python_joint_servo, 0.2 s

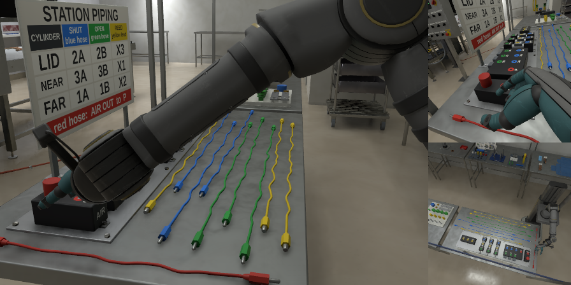R joints 30 33 37 101 77 -50 3, 630 -107 100, 81 0 -58, -3 -100 -5, 25, tips 13 12 105, 13 64 105, 5 37 63. Torso joints 503. Base. Camera 295 355 357, 18 -93 -31, -98 -20 0
arm.servo_j([0.528, 0.572, 0.645, 1.769, 1.350, -0.874, 0.056])
arm.gripper.move(0.025)
arm.move_thumb(0.013, 0.012, 0.105)
arm.move_index(0.013, 0.064, 0.105)
arm.move_middle(0.005, 0.037, 0.063)
torso.move(0.503)
base.move(0.000, 0.000, 0.000)

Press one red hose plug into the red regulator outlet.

arm.servo_j([0.446, 0.777, 0.599, 1.515, 1.319, -0.885, -0.018])
arm.gripper.move(0.014)
arm.move_thumb(0.013, 0.021, 0.105)
arm.move_index(0.013, 0.059, 0.105)
arm.move_middle(0.005, 0.036, 0.063)
